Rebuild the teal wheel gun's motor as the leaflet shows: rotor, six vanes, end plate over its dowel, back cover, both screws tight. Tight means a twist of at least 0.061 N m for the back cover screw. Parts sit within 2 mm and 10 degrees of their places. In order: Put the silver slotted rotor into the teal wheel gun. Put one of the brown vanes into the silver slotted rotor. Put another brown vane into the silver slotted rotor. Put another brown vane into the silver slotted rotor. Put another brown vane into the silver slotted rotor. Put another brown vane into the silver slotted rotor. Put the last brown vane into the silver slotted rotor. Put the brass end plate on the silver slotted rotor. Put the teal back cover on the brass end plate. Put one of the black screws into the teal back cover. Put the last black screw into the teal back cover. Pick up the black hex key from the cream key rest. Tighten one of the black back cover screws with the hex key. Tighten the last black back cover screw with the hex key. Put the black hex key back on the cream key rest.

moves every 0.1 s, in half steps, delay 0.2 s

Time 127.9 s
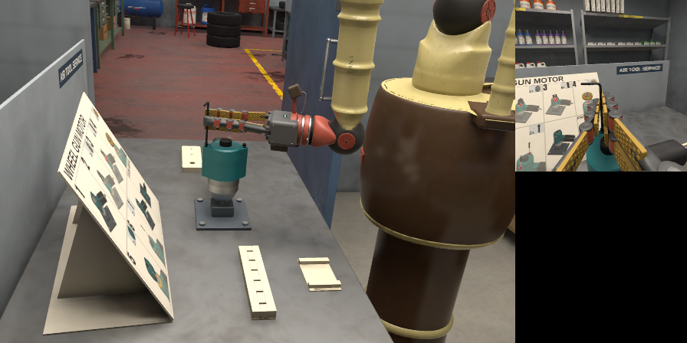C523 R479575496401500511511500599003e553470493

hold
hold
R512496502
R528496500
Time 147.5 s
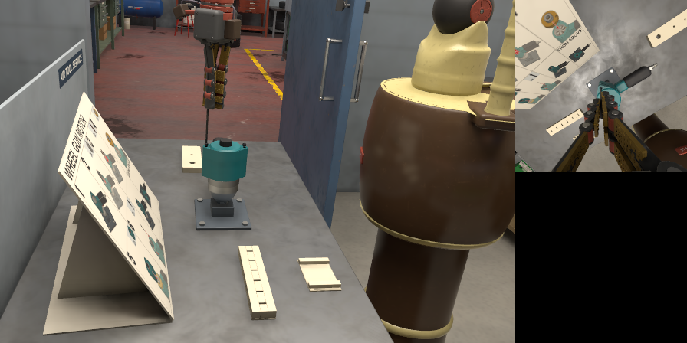C523 R478564495500600500539500592003e556426519

R502496500500546500500
R500498498498592500500
R498498498498608500500
R498498498500608500500
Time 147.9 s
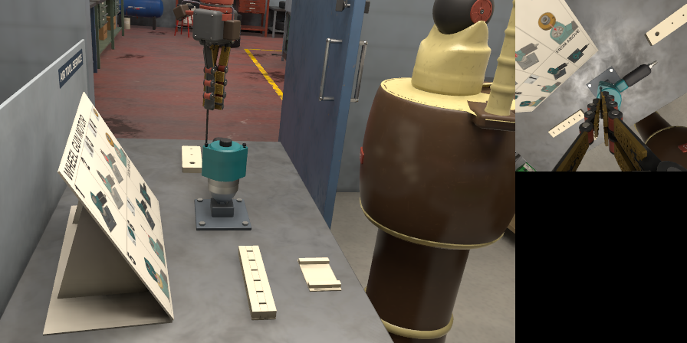C523 R478565495500600500551500586003e555426519

R496498499500610500500
R496498501500610500500
R494496503498610500500
R497496505498610500500
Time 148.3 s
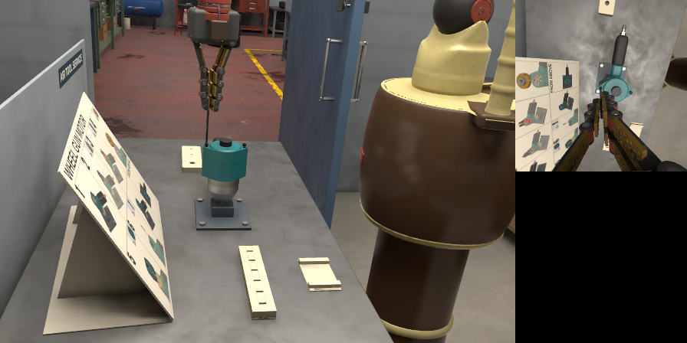C523 R477565494500600500598500522003e555426519

R497496506500610500500
R497498506500608502500
R499496508500608500500
R499496508500610500500
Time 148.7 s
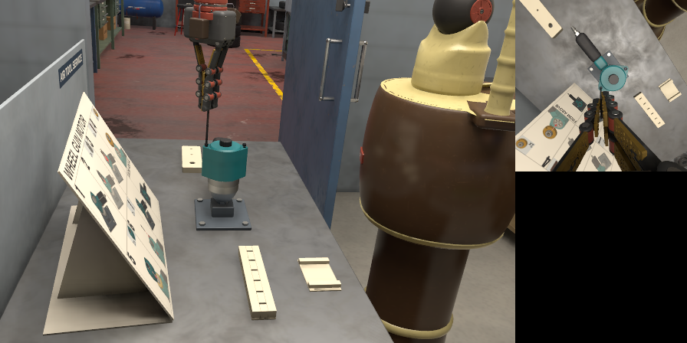C523 R475565494500600500582500443003e554427519

R499496508500610500500
R501498510500610500500
R503496510500610500500
R505496509500610502500
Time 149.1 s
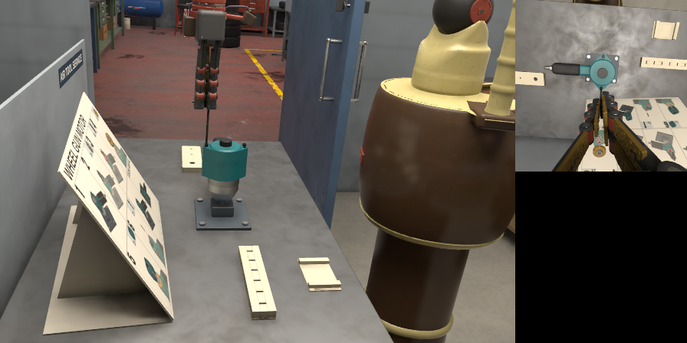C523 R474565496500600500514500401003e553427519

R507496507500608502500
R507498507500608500500
R507498507498610500500
R509498507500610500500
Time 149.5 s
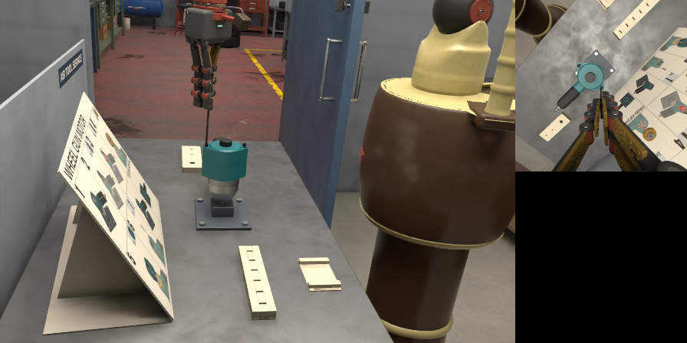C523 R475565497500600500429500429003e554427520

R509496505500610500500
R510496503500610500500
R510496501500610500500
R510496499500608500500
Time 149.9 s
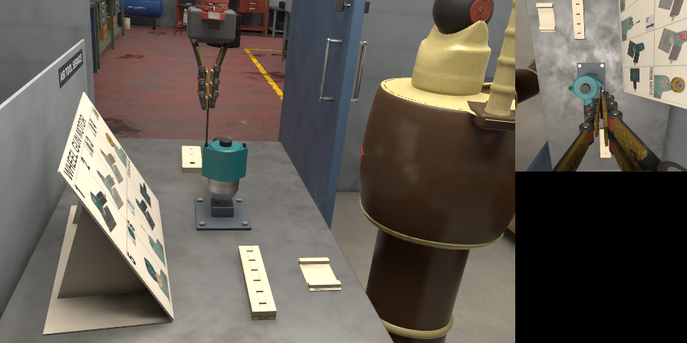C523 R476565498500600499400501504003e555426521

R508496499500608500500
R508496499500600500500
R506490499
R503486504502496500500
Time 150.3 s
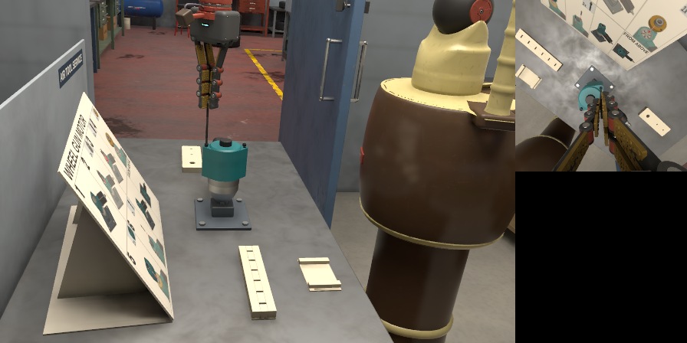C523 R477565497500600500434500575003e555426520

R501486506502440500500
R499492506500402500500
R497496505500388500500
R494498503500386500500
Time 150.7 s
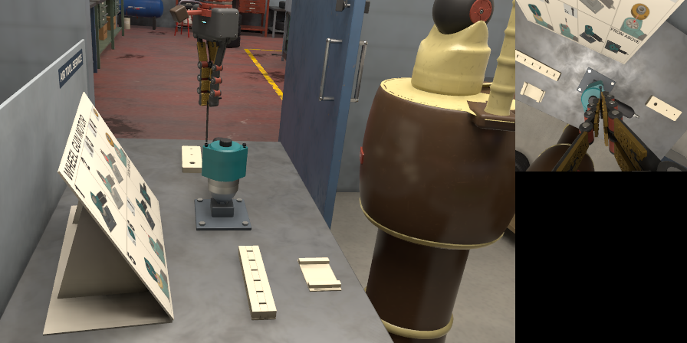C523 R478563497500600501423500564003e556425521

R494498503500384500500
R494496501500384500500
R496496499500384500500
R498496498500384500500
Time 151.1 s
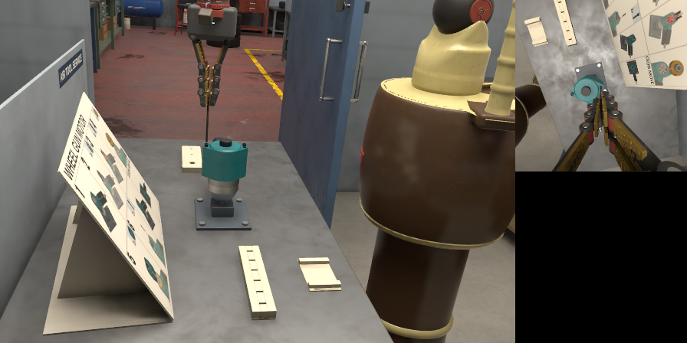C523 R476563498500600500401500483003e555426521

R500496498500384500500
R499496496500384500500
R499496494502384502500
R501496494502382502500
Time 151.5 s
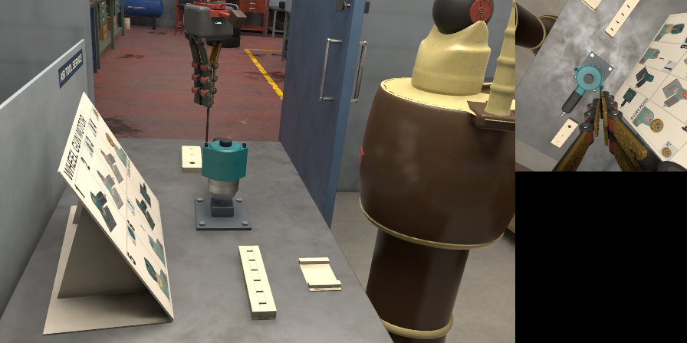C523 R475563497501600500450500414003e554426520

R503496495500382500500
R506496497500384500500
R506498497500384500500
R508498497500384500500
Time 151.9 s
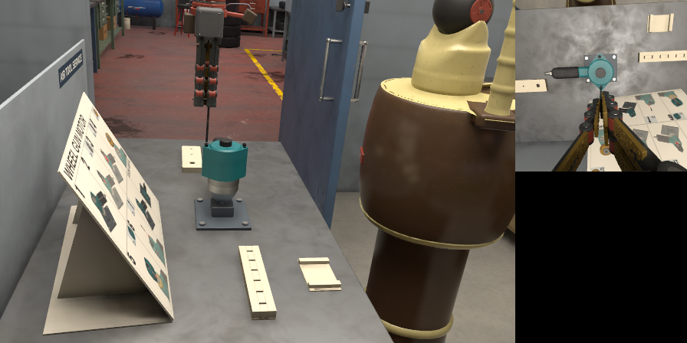C523 R475563495500600500524500403003e554427519

R510496497500384500500
R510496499500384502500
R510496501502384502500
R510496503502384500500
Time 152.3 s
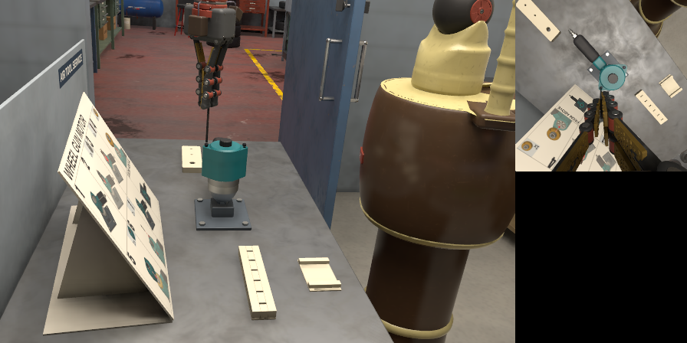C523 R476564494500600500594500466003e555426519

R511498505500384500500
R509498507500384500500
R507498507500384500500
R507496507500390500500
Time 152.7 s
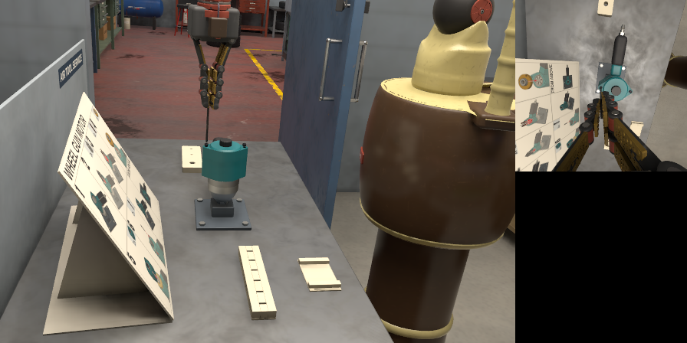C523 R477564494500600500591500541003e555426519

R505496505500432500500
R503496504500476502500
hold
hold
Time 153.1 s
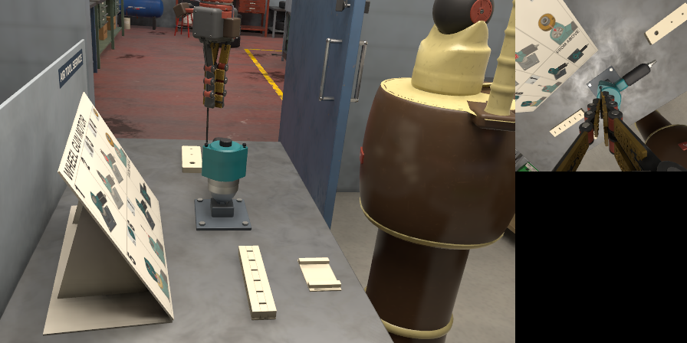C523 R478564495500600500541500591003e556425520

R504496501500500500500
R504498501
R502500502
R502500502
R502500502
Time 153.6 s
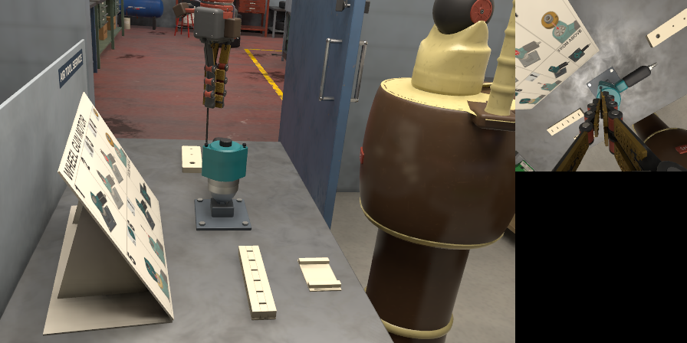C523 R478564495500600500540500592003e556425520

R502500502
hold
hold
Re483502494
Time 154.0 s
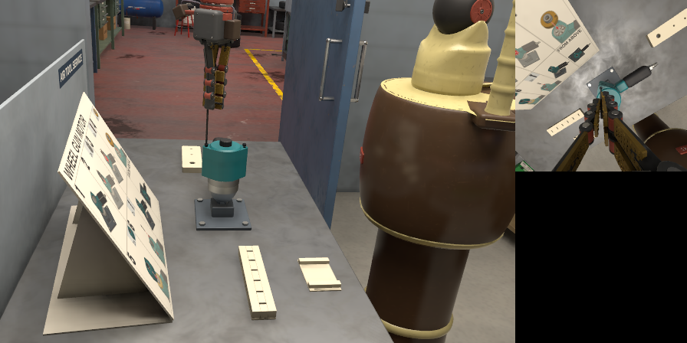C523 R478565495500600500540500592003e556426520

hold
hold
R502496500500548500500
R500498498498598500500
